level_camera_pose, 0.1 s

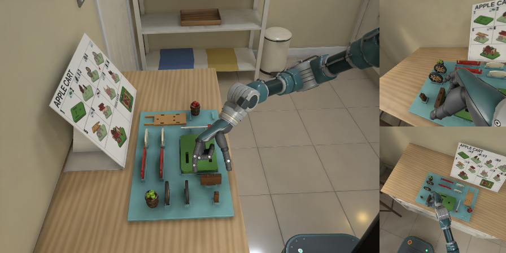R 45 673 572, 4 72 -70, -100 1 -4, 55, tips 15 -2 125, 15 93 126, 6 43 74, -10 40 66, -21 39 60. Base. Camera 750, -2 67 74, 100 2 0
R511668393504572430400501496055t500500500i500500500m500500500r500500500l500500500 B500500500

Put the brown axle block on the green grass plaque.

R511671393503572430400501496055t500501499i500501500r501500500l500499500
